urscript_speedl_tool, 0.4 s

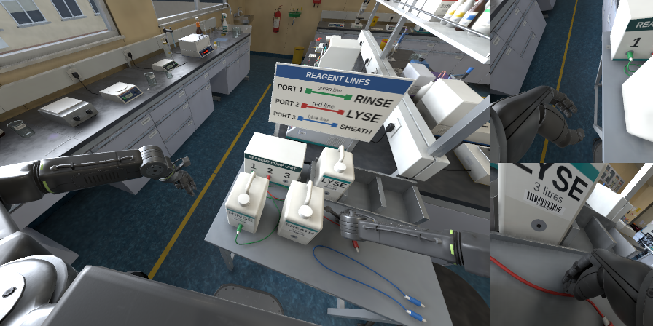R 391 672 273, -7 99 15, 83 -2 56, 0, tips 12 36 103, 20 42 105, 5 43 105, -8 37 46, -19 36 42. L -196 526 323, 40 84 -36, 24 -48 -85, 28, tips 13 -19 104, 20 -60 105, 5 -60 105, -9 -34 55, -18 -34 49. Base. Camera 688, 0 75 66, 100 0 0

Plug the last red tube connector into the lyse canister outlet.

speedl(in_tool([-0.008, 0.011, -0.105, 0.05, 0.12, -0.52]), a=5) # right
rq_move(169) # right
set_thumb([-0.001, -0.036, 0.003]) # right
set_index([-0.001, 0.040, 0.001]) # right
set_middle([0.001, 0.039, 0.000]) # right
set_ring([0.000, -0.005, 0.013]) # right
set_little([0.002, -0.006, 0.011]) # right
speedl(in_tool([0.000, 0.000, 0.000, 0.00, 0.00, 0.00]), a=5) # left
rq_move(165) # left
set_thumb([0.000, 0.000, 0.000]) # left
set_index([0.000, 0.000, 0.000]) # left
set_middle([0.000, 0.000, 0.000]) # left
set_ring([0.000, 0.000, 0.000]) # left
set_little([0.000, 0.000, 0.000]) # left
set_base([0.000, 0.000, 0.000])
